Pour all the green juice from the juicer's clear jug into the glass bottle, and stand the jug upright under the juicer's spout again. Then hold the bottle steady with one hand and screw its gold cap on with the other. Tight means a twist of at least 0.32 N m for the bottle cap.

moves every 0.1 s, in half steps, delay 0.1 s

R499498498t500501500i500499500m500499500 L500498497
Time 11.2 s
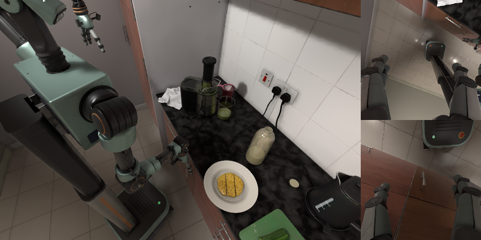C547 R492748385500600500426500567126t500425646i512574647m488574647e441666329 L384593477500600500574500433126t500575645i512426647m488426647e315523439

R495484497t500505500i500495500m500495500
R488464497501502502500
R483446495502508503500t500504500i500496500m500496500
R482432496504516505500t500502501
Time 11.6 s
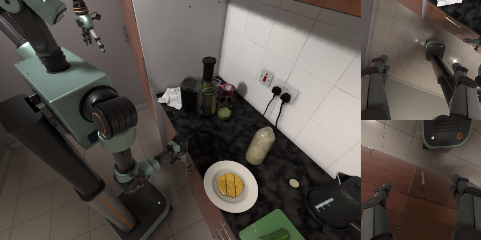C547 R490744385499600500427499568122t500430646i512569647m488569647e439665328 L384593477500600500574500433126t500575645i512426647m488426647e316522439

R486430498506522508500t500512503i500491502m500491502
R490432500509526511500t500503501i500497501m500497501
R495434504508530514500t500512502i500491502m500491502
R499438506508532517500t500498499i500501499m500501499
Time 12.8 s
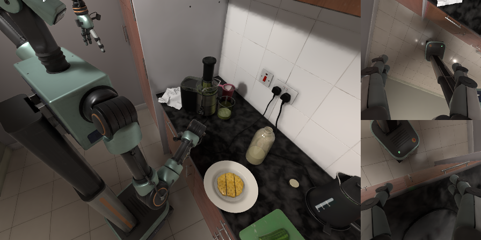C547 R496702392471592527486468594118t500432645i512567647m488567647e466660312 L384593477500600500574500433126t500575645i512426647m488426647e316523439

R560436531510532520500 L498498497
R560442534509532518500
R560446537509534518500
R561450539510534515500
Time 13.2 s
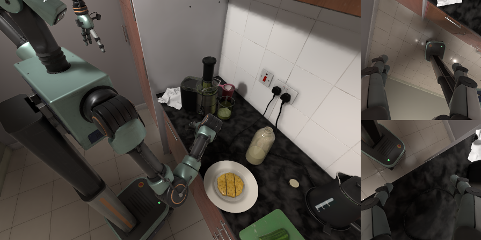C547 R509689400466585540514462591118t500432645i512567647m488567647e483653310 L385593477500600500574500433126t500575645i512426647m488426647e316523439

R562454540511534514500
R563454542511536514500
R562456540511534514500
R561456539511534514500
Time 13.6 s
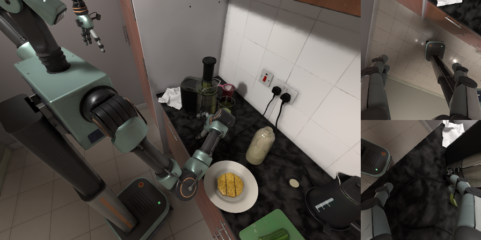C547 R522679409469578555540459582118t500432645i512567647m488567647e492649314 L384593477500600500574500433126t500575645i512426647m488426647e315523439

R561456539512534516500
R559458540512532516500
R559458540512532516500
R559460540512534516500
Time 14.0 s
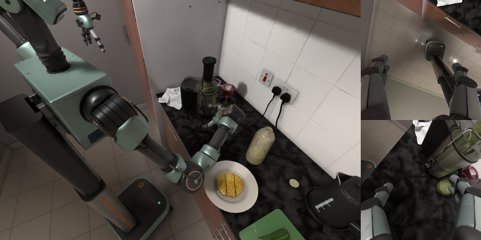C547 R536670418475569568563459565118t500432645i512567647m488567647e498647319 L384593477500600500574500433126t500575645i512426647m488426647e315523439

R556460540512532519500
R558458541512532519500
R555460541514530517500
R555462541515530519500
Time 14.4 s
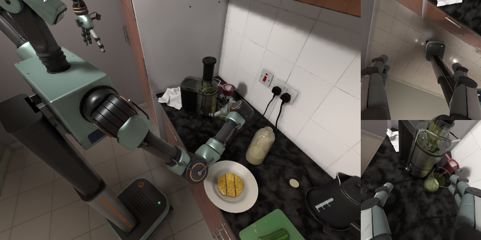C547 R549662427484560578582464545118t500432645i512567647m488567647e502645327 L384593477500600500574500433126t500575645i512426647m488426647e315523438

R553460542514530522500
R551462542514530522500
R548462541513528520500
R545464541512526521500
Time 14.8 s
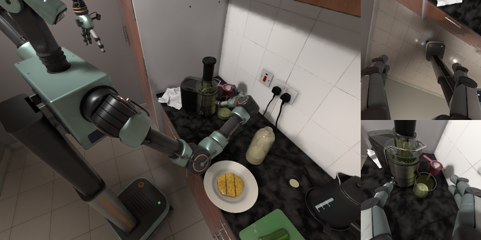C547 R561654436493550587594475522118t500432645i512567647m488567647e505643335 L384593477500600500574500433126t500575645i512426647m488426647e315523438

R537468537512522521500
R529474533511520517500
R522478528508516514500
R516482520506512511500
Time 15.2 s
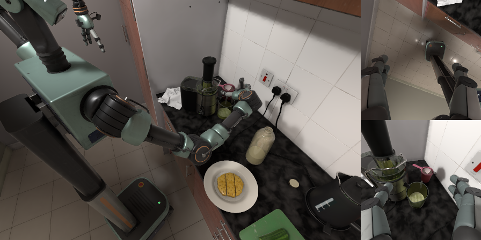C547 R569648445500542591599487506118t500432645i512567647m488567647e507641344 L385593477500600500574500433126t500575645i512426647m488426647e315523438

R509486511505506506500
hold
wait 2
R499498498
L497500500
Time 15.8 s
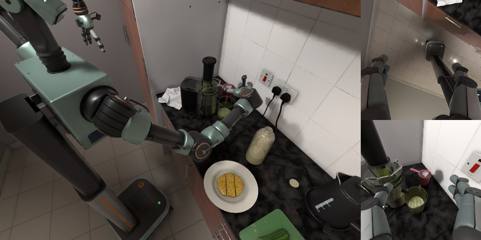C547 R571646447502540592600491502118t500432645i512567647m488567647e508640347 L384593477500600500574500433126t500575645i512426647m488426647e315523438

R497504500e500506503 L497506500e503506500
R497514500e500518503 L498516497e503514500
R499526498e500528503 L498526497e504526499
R499536498e501538502 L499536498e503536500
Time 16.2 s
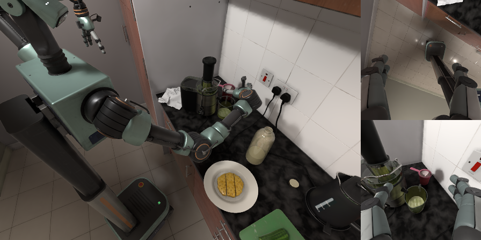C547 R571648447502540592600491502118t500432645i512567647m488567647e508641347 L384595477500600500574500433126t500575645i512426647m488426647e315525439

R498544497e498544501 L499546498e501544504
R499552498e498546501 L499552498e497548510
R499550498e498544501 L496552498e499548508
R497544500e498544501 L497544500e502544503
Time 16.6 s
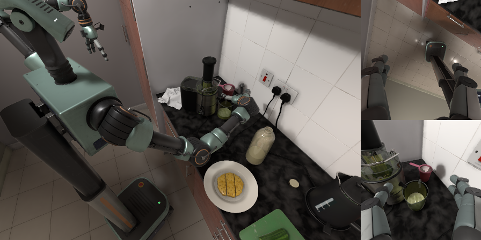C547 R571659447502540592600491502118t500432645i512567647m488567647e507650347 L385606477500600500574500433126t500575645i512426647m488426647e315534440

R498538497e501542502 L497540500e504540499
R498540497e501542502 L498540497e504540499
R499540498e500542503 L498542497e503540500
R499542498e500544503 L498544497e501542502
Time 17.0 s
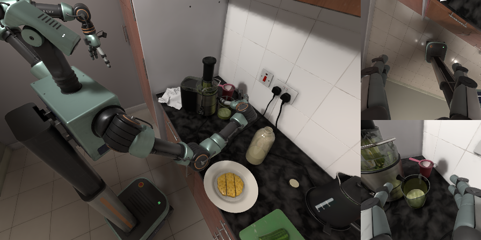C547 R571669447502540592600491502118t500432645i512567647m488567647e507662347 L384617477500600500574500433126t500575645i512426647m488426647e315546440

R499538498e501542502 L499538498e504540499
R499540498e501544502 L497540500e503540498
R499540498e500542503 L497542500e503542500
R499542498e500544503 L498544497e501544502
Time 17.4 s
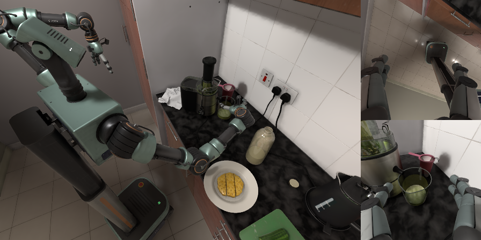C547 R571677447502540592600491502118t500432645i512567647m488567647e507669347 L384624477500600500574500433126t500575645i512426647m488426647e315553440

R499542498e498544501 L498542497e503542500
R499542498e500544503 L499542498e503542500
R499542498e498544501 L499542498e503540500
R499540498e498542501 L499542498e503540500
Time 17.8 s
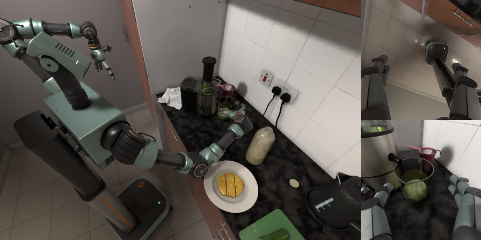C547 R571687447502540592600491502118t500432645i512567647m488567647e507678347 L384634477500600500574500433126t500575645i512426647m488426647e315562440

R497538500e500542503 L498540497e503540500
R497532500e501540502 L497532500e503536495
R499520498e503534500 L497522500e507528489
R498510497 L498512497
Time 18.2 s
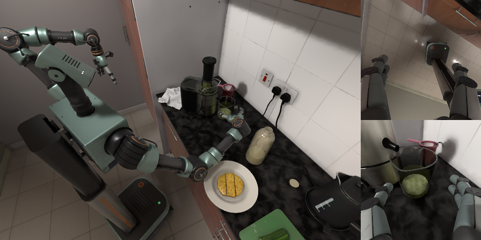C547 R571695447502540592600491502118t500432645i512567647m488567647e507687347 L384642477500600500574500433126t500575645i512426647m488426647e315571439

hold
hold
R499500498
hold
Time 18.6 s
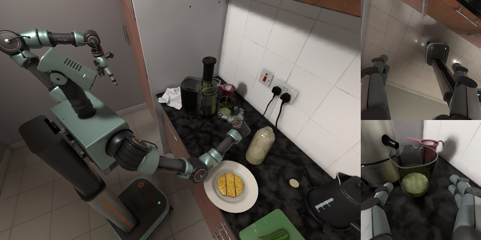C547 R571696447502540592600491502118t500432645i512567647m488567647e508689347 L384643477500600500574500433126t500575645i512426647m488426647e315573438

Rt500501500i500499500m500499500
R497504510501496502500t500507500i500495500m500495500
R493510526504490505500
R488516543503484508500t500505500i500495500m500495500
